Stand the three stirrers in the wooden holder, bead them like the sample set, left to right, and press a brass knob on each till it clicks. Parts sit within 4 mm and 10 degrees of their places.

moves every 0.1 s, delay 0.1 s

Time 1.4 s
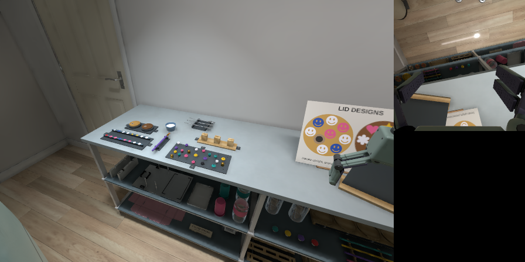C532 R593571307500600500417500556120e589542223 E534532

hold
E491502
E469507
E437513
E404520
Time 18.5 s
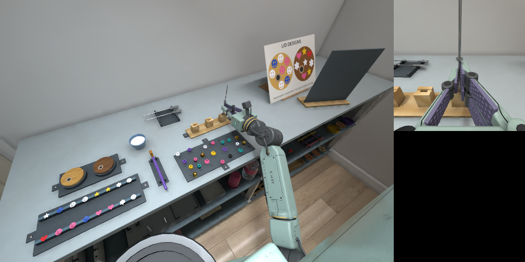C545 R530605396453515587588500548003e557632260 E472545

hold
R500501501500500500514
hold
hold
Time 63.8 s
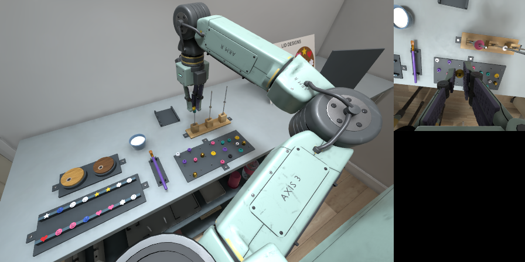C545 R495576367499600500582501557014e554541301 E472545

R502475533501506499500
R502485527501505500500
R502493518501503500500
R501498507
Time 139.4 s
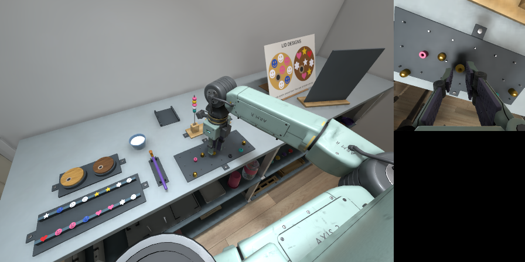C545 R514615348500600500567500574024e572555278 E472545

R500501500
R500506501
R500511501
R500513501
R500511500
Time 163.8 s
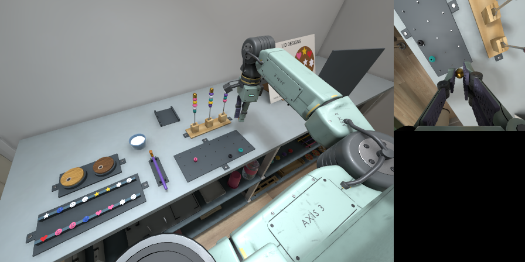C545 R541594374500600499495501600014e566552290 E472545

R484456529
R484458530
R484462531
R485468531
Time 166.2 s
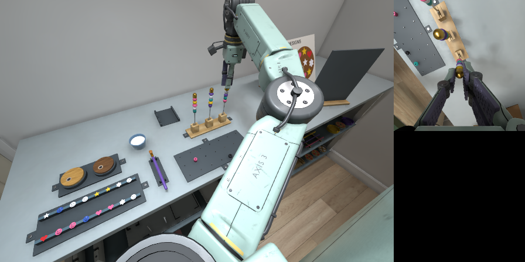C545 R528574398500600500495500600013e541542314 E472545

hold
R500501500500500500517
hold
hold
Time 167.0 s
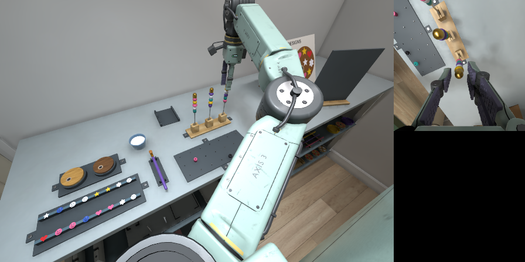C545 R528575398500600500495500600031e541542314 E472545

R500481500
R505476490
R514480473
R523486460
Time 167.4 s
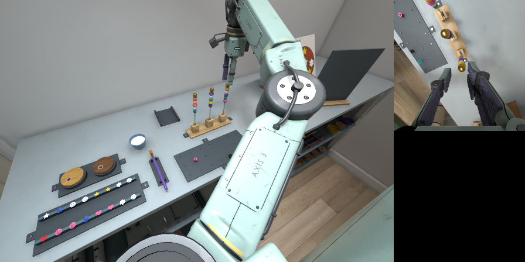C545 R530567395500600500495500600031e540539313 E472545

R526491454
R522495459
R516497469
R510499481
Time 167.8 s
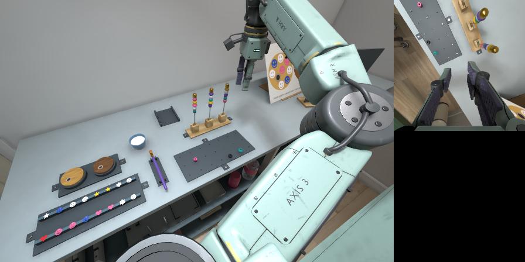C545 R540564378501600501495499600031e555537297 E472545

R504500492
R501500498
hold
hold
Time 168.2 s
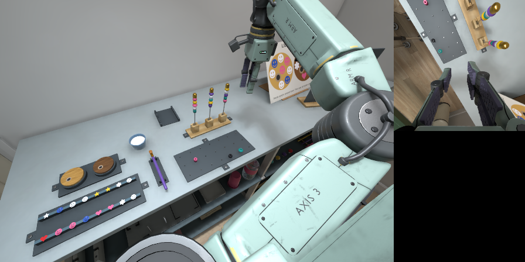C545 R542563374500600500495500600031e558537292 E472545

hold
hold
hold
hold
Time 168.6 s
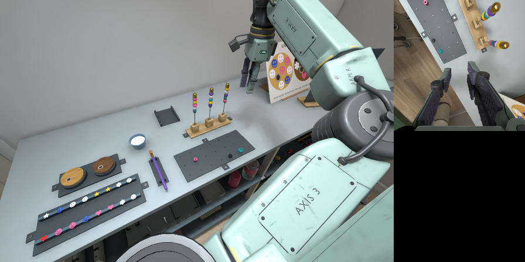C545 R542563374500600500495500600031e558537292 E472545

hold
hold
hold
hold
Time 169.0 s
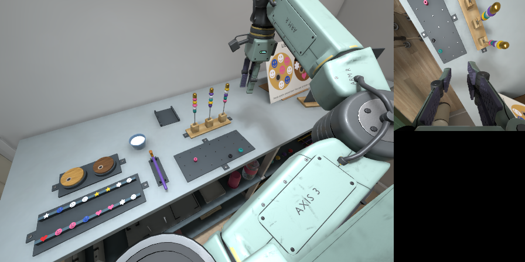C545 R542563374500600500495500600031e558537292 E472545

done
